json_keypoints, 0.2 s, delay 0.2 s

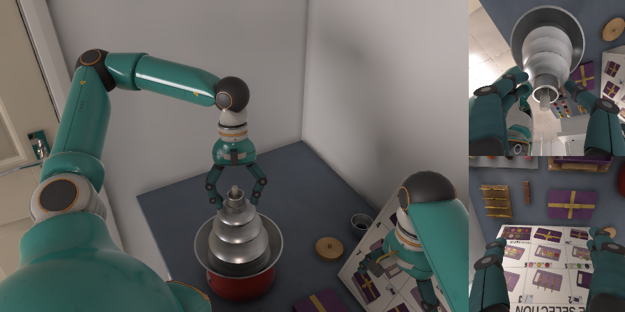R 493 -120 246, 0 0 -100, 0 100 0, 126, tips 0 -75 146, 12 74 147, -12 74 147. L 371 227 258, -12 -19 -97, 87 -48 -1, 57, tips 0 38 145, 12 -37 146, -12 -37 147. Base. Camera 48 -389 924, 37 70 -62, 86 -50 -5
{"right": {"points": [492.5, -119.5, 366.1, 492.7, -192.6, 246.1, 492.7, -46.5, 246.1], "thumb": [0.0, -74.9, 145.6], "index": [11.5, 73.6, 146.7], "middle": [-11.5, 73.6, 146.7]}, "left": {"points": [384.9, 250.4, 375.3, 404.8, 208.5, 258.0, 337.1, 245.9, 258.7], "thumb": [0.0, 37.9, 145.2], "index": [11.5, -36.5, 146.3], "middle": [-11.5, -36.7, 146.7]}, "base": [0.0, 0.0, 0.000]}

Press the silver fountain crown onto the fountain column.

{"right": {"points": [492.3, -119.6, 366.2, 492.6, -192.7, 246.2, 492.6, -46.6, 246.2]}, "left": {"points": [388.1, 249.7, 432.3, 411.5, 206.6, 315.1, 337.9, 245.6, 315.7], "thumb": [0.0, 40.1, 145.2], "index": [11.5, -39.0, 146.3], "middle": [-11.5, -39.1, 146.6]}, "base": [-0.1, 0.1, 0.000]}
